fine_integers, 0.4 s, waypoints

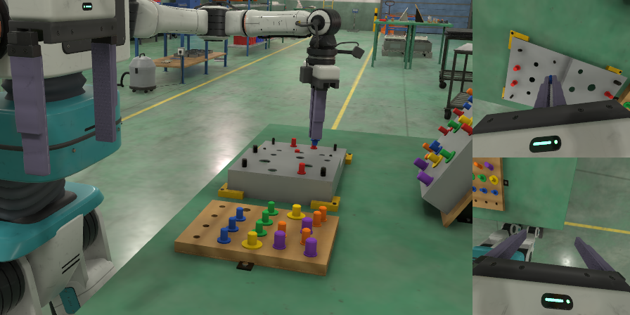R 289 -309 245, 0 0 -100, 0 -100 0, 128. L 466 441 99, 0 -1 -100, 45 -89 1, 7. Base. Camera 618 -824 413, -25 92 -29, 96 27 3
28854,-30878,24457,-31410,7,-20,12800,46614,44136,9901,30493,7271,-89,699,0,0,0

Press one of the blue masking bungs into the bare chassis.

28881,-30874,24437,-31414,8,-5,12800,47874,49448,8210,30393,8094,11,0,-2,5,3
